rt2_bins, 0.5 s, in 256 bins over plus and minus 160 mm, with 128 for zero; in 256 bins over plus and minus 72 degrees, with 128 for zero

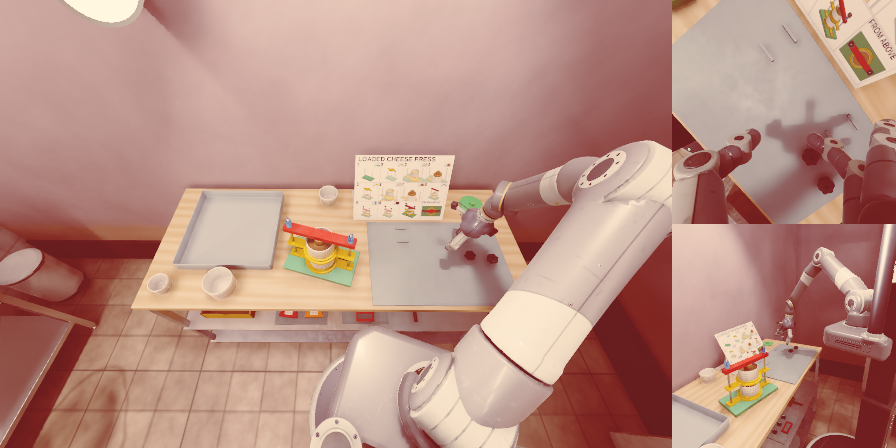R 633 -80 158, 6 17 -98, 93 -37 0, 61, tips 0 -43 176, 30 119 162, 0 41 178, -30 124 157. Base. Head 19 55. Camera 8 180 981, 54 19 -82, 33 -94 0

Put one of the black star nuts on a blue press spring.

0 151 59 77 115 133 157 152 128 128 128 128 128 128 128 128 128 128 128 128 128 128 128 128 128
